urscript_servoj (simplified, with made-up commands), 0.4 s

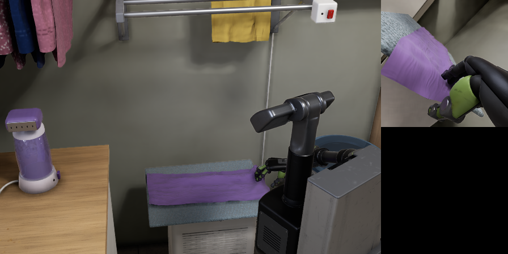R joints 119 88 32 79 -8 -52 -105, 468 -341 20, 29 33 -90, 60 67 44, 55, tips 16 14 113, 25 83 114, 7 86 114, -12 47 63, -26 44 58. Torso joints 466. Camera -578 814 1149, 70 -52 -50, -60 -80 -1
servoj([2.0839, 1.5386, 0.5660, 1.3842, -0.1313, -0.9030, -1.8274])
rq_move(88)
set_thumb([0.016, 0.014, 0.113])
set_index([0.025, 0.083, 0.114])
set_middle([0.007, 0.086, 0.114])
set_ring([-0.012, 0.047, 0.063])
set_little([-0.026, 0.044, 0.058])
set_torso([0.466])

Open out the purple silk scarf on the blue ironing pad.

servoj([2.0855, 1.5402, 0.5669, 1.3898, -0.1359, -0.8989, -1.8237])
rq_move(86)
set_thumb([0.016, 0.013, 0.113])
set_index([0.026, 0.087, 0.113])
set_middle([0.007, 0.087, 0.114])
